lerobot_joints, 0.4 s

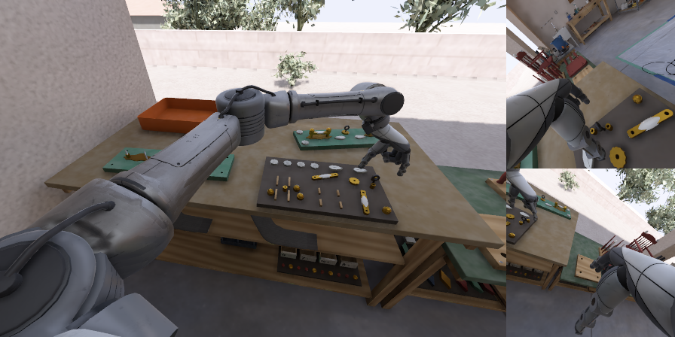R joints 16 136 -14 127 109 -36 36, 501 -452 254, 0 0 -100, 100 0 0, 104, tips 9 -10 133, 25 112 135, 7 113 135, -11 113 131. L joints 89 27 -71 67 105 -58 -23, 747 -68 89, 0 0 -100, -24 97 0, 64, tips 10 5 134, 16 -105 135, 7 -47 80, -11 -44 71. Torso joints 572. Base. Head 29 39. Camera 130 40 482, 68 38 -63, 49 -87 0
{"right_j1.pos": 16.0, "right_j2.pos": 136.4, "right_j3.pos": -14.2, "right_j4.pos": 127.3, "right_j5.pos": 109.4, "right_j6.pos": -36.3, "right_j7.pos": 35.6, "right_grip.pos": 100, "right_thumb_x.pos": 8.8, "right_thumb_y.pos": -10.0, "right_thumb_z.pos": 133.1, "right_index_x.pos": 24.9, "right_index_y.pos": 112.2, "right_index_z.pos": 134.9, "right_middle_x.pos": 6.5, "right_middle_y.pos": 112.7, "right_middle_z.pos": 135.3, "right_ring_x.pos": -11.4, "right_ring_y.pos": 113.1, "right_ring_z.pos": 131.3, "left_j1.pos": 89.3, "left_j2.pos": 27.4, "left_j3.pos": -71.4, "left_j4.pos": 67.0, "left_j5.pos": 104.8, "left_j6.pos": -57.6, "left_j7.pos": -22.7, "left_grip.pos": 62, "left_thumb_x.pos": 9.5, "left_thumb_y.pos": 4.5, "left_thumb_z.pos": 134.1, "left_index_x.pos": 16.4, "left_index_y.pos": -104.7, "left_index_z.pos": 135.5, "left_middle_x.pos": 6.6, "left_middle_y.pos": -47.0, "left_middle_z.pos": 80.2, "left_ring_x.pos": -10.6, "left_ring_y.pos": -43.5, "left_ring_z.pos": 71.0, "t1.pos": 572.1, "forward.pos": 0.0, "left.pos": 0.0, "turn_left.pos": 0.0, "pan.pos": 29.4, "tilt.pos": 38.6}

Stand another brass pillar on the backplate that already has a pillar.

{"right_j1.pos": 16.0, "right_j2.pos": 136.3, "right_j3.pos": -14.1, "right_j4.pos": 127.2, "right_j5.pos": 109.4, "right_j6.pos": -36.3, "right_j7.pos": 35.6, "right_grip.pos": 100, "right_thumb_x.pos": 8.8, "right_thumb_y.pos": -9.9, "right_thumb_z.pos": 133.1, "right_index_x.pos": 24.9, "right_index_y.pos": 112.2, "right_index_z.pos": 134.9, "right_middle_x.pos": 6.5, "right_middle_y.pos": 112.7, "right_middle_z.pos": 135.4, "right_ring_x.pos": -11.4, "right_ring_y.pos": 113.1, "right_ring_z.pos": 131.4, "left_j1.pos": 89.2, "left_j2.pos": 29.4, "left_j3.pos": -73.4, "left_j4.pos": 70.5, "left_j5.pos": 101.5, "left_j6.pos": -54.4, "left_j7.pos": -14.8, "left_grip.pos": 40, "left_thumb_x.pos": 12.6, "left_thumb_y.pos": -11.7, "left_thumb_z.pos": 134.1, "left_index_x.pos": 16.4, "left_index_y.pos": -88.4, "left_index_z.pos": 135.6, "left_middle_x.pos": 6.5, "left_middle_y.pos": -47.1, "left_middle_z.pos": 80.0, "left_ring_x.pos": -10.6, "left_ring_y.pos": -43.8, "left_ring_z.pos": 70.5, "t1.pos": 572.1, "forward.pos": 0.0, "left.pos": 0.0, "turn_left.pos": 0.0, "pan.pos": 29.3, "tilt.pos": 38.7}
